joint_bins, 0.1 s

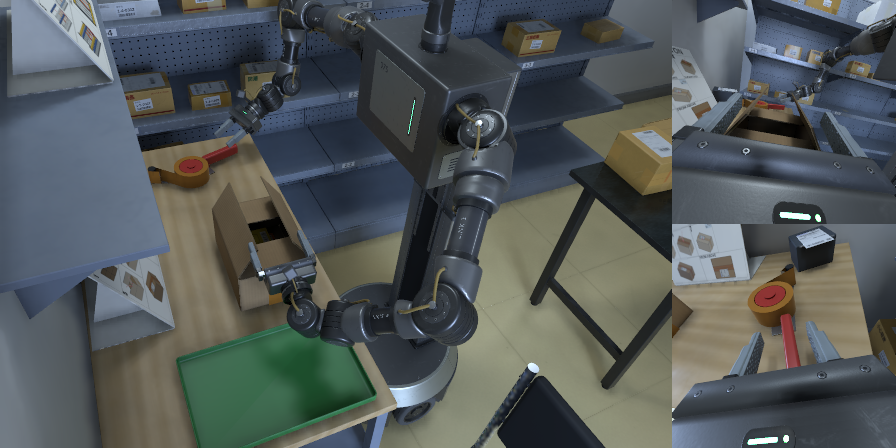R joints 46 82 -123 99 51 0 -106, 414 -531 87, 88 23 -42, 26 -97 0, 60. L joints 53 44 -95 89 17 54 -117, 483 106 218, -6 -98 19, -100 6 0, 110. Torso joints 818. Base. Camera 807 938 1123, -36 -63 -68, -89 45 6

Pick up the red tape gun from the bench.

127 125 128 124 129 127 130 139 126 126 128 124 129 130 127 231 128 128 128 128
